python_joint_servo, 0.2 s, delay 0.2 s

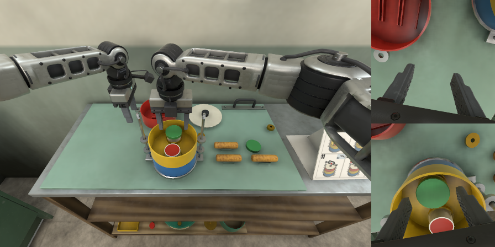R joints 85 4 -91 72 -94 87 -111, 472 38 146, 0 0 -100, 0 -100 0, 67. L joints 87 30 -97 68 -89 81 -52, 553 193 124, 0 0 -100, -100 0 0, 55. Torso joints 464. Base. Head 0 46. Camera 121 0 518, 69 0 -72, 0 -100 0
right.servo_j([1.481, 0.068, -1.590, 1.257, -1.647, 1.518, -1.945])
right.gripper.move(0.067)
left.servo_j([1.512, 0.523, -1.697, 1.188, -1.561, 1.407, -0.907])
left.gripper.move(0.055)
torso.move(0.464)
base.move(0.000, 0.000, 0.000)
head.move(-0.001, 0.803)

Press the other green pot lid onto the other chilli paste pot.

right.servo_j([1.531, 0.209, -1.554, 1.300, -1.611, 1.566, -1.946])
left.servo_j([1.512, 0.522, -1.697, 1.187, -1.561, 1.408, -0.908])
